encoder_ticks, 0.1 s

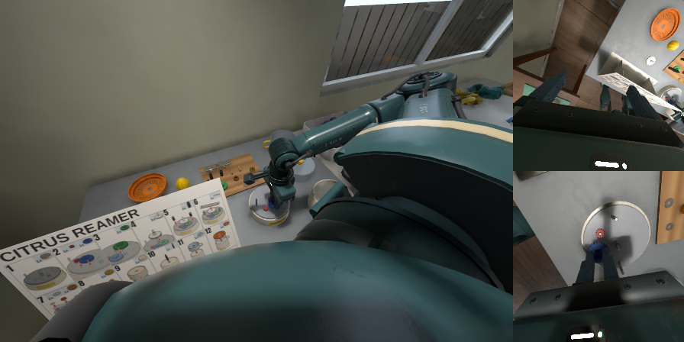R joints 90 81 -121 137 -114 69 -11, 270 -300 901, 1 1 -100, 95 -32 1, 16. L joints 114 45 -86 72 -79 115 -149, 505 314 1252, 0 0 -100, 0 -100 0, 110. Torso joints 457. Base. Head -42 48. Camera 88 -53 1383, 50 -45 -74, -67 -74 0
3066,2974,677,3607,749,2831,1923,16,3348,2559,1068,2871,1148,3357,348,110,457,0,0,2048,1570,2594

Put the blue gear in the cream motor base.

3059,2967,674,3602,742,2824,1929,0,3348,2559,1068,2871,1148,3357,348,110,457,0,0,2048,1570,2594
